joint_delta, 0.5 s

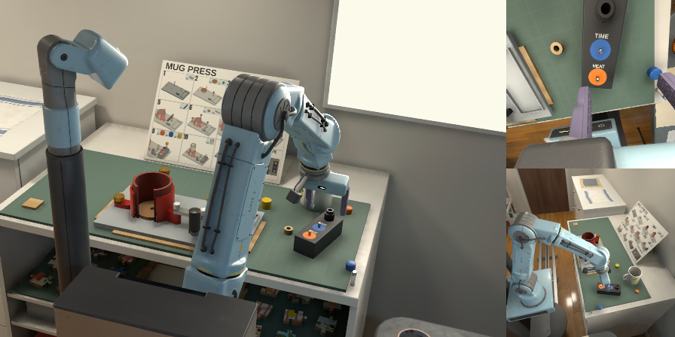R joints 16 13 2 112 -11 51 -25, 501 -101 994, 19 0 -98, -6 -100 -1, 69. Torso joints 442. Base. Camera -818 -286 1762, 86 22 -46, 27 -96 5

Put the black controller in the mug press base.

R439615466359429664647500 B500500500
